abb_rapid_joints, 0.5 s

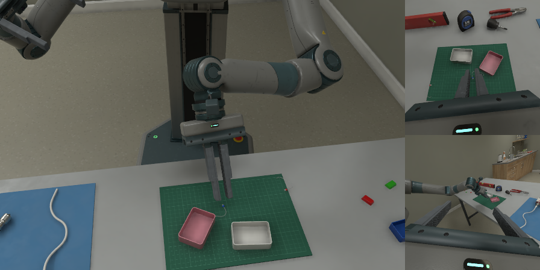R joints 12 39 31 130 -69 89 -2, 447 -285 297, 37 88 -28, 82 -46 -35, 128. L joints 56 16 -61 96 -161 100 73, 739 91 55, 58 18 -79, 29 -96 0, 15. Torso joints 729. Camera 1254 59 731, -72 -2 -70, -3 100 1
T_ROB_R: MoveAbsJ [12.3,38.8,31.3,130.4,-69.5,88.6,-2.4], vmax, fine, tool0;
T_ROB_R: g_MoveTo 128.0;
T_ROB_L: MoveAbsJ [55.8,16.1,-61.0,95.9,-160.8,100.2,72.8], vmax, fine, tool0;
T_ROB_L: g_MoveTo 14.7;
Set_torso [729.1];

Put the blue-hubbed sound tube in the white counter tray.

T_ROB_R: MoveAbsJ [12.2,38.8,31.3,130.4,-69.5,88.6,-2.4], vmax, fine, tool0;
T_ROB_L: MoveAbsJ [55.7,17.0,-63.6,95.1,-160.4,98.1,75.1], vmax, fine, tool0;
